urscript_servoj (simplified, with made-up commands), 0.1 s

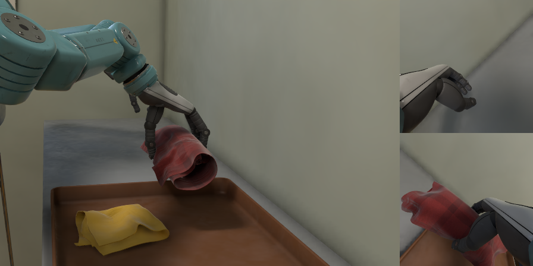R joints 43 45 -63 116 19 -76 66, 467 -187 118, 4 0 -100, 100 -1 4, 65, tips 15 8 125, 21 88 125, 4 88 125. L joints 26 49 -33 111 30 -69 40, 484 288 123, 0 0 -100, -100 1 0, 20, tips 15 -29 124, 21 -64 126, 4 -64 126. Torso joints 382. Base. Camera 265 -1105 353, 26 94 -21, 97 -26 3
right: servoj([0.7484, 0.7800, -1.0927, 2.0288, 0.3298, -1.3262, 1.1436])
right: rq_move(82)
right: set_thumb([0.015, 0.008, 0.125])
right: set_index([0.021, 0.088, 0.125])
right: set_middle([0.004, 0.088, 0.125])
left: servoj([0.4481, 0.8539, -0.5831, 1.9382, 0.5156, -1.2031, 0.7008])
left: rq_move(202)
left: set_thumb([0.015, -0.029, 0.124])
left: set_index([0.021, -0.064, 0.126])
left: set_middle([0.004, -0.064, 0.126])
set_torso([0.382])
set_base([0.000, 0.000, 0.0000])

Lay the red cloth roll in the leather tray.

right: servoj([0.7377, 0.8742, -1.0634, 1.9470, 0.3919, -1.1565, 1.0644])
right: rq_move(121)
right: set_thumb([0.016, 0.033, 0.122])
right: set_index([0.020, 0.071, 0.124])
right: set_middle([0.005, 0.079, 0.124])
left: servoj([0.4481, 0.8544, -0.5828, 1.9396, 0.5157, -1.2042, 0.7013])
left: rq_move(201)
left: set_index([0.021, -0.065, 0.125])
